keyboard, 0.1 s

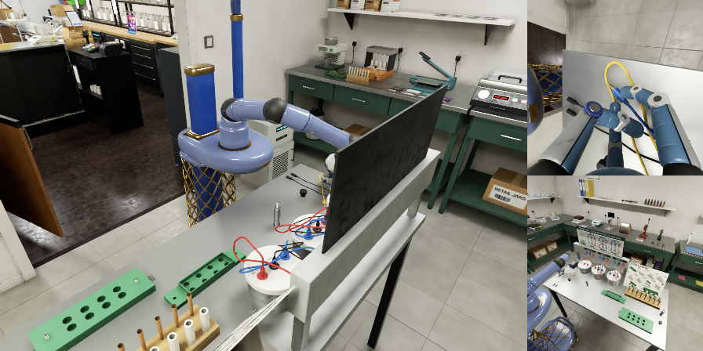R 296 758 1278, -22 84 50, 35 55 -76, 26, tips 0 28 102, 15 9 146, -15 9 147. Base. Camera 794, 1 51 86, 100 -2 0

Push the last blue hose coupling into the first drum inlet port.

> d1 f4 s1 x1
